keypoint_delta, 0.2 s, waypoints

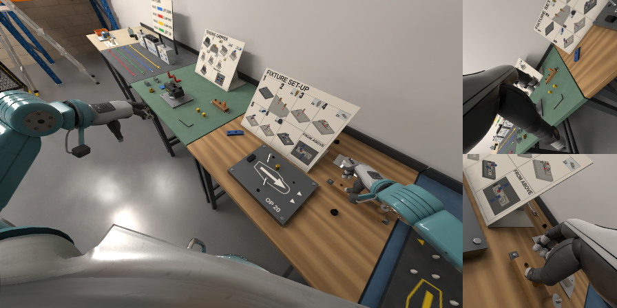R 420 501 266, 7 98 20, 29 -21 93, 33, tips 15 23 124, 24 71 125, 7 71 126. L -311 334 380, -8 91 40, -66 25 -71, 96, tips 15 12 123, 21 -106 124, 4 -106 125. Base. Camera 576, 0 78 62, 100 0 0

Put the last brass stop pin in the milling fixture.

R533503506489496470489512463t500501500m500500500 L500500500 B500500500
